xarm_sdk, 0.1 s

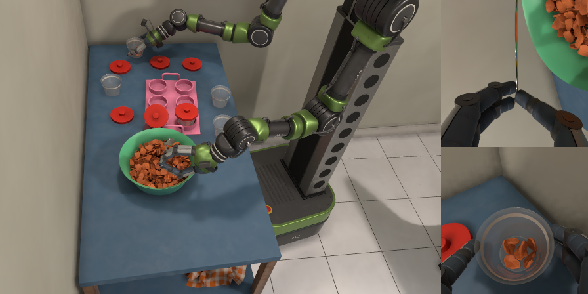R 617 -503 820, 59 -48 -65, -64 -77 0, 88, tips 0 -53 146, 12 52 147, -12 52 147. L 698 262 958, 94 -29 -19, -5 43 -90, 0, tips 0 9 144, 12 -5 146, -12 -6 146. Base. Camera 886 945 1839, -31 -59 -75, -93 35 11
right.set_servo_cartesian([617.2, -503.3, 820.2, -179.6, -49.6, -39.8])
right.set_gripper_position(594)
right.move_thumb(0.0, -53.3, 145.7)
right.move_index(11.5, 52.3, 146.8)
right.move_middle(-11.5, 51.6, 146.8)
left.set_servo_cartesian([698.5, 262.2, 958.5, -102.0, 22.9, -112.1])
left.set_gripper_position(0)
left.move_thumb(0.0, 8.5, 143.8)
left.move_index(11.5, -4.8, 145.6)
left.move_middle(-11.5, -5.5, 145.6)
base.move(0.0, 0.0, 0.0)

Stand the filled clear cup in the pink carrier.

right.set_servo_cartesian([617.2, -503.2, 820.3, -179.6, -49.6, -39.8])
right.set_gripper_position(632)
right.move_thumb(0.0, -56.5, 145.5)
right.move_index(11.5, 54.2, 146.6)
right.move_middle(-11.5, 55.1, 146.6)
left.set_servo_cartesian([698.5, 262.2, 958.5, -102.1, 22.7, -112.1])
left.move_thumb(0.0, -16.3, 129.0)
left.move_index(11.5, 15.5, 134.2)
left.move_middle(-11.5, 17.7, 132.1)
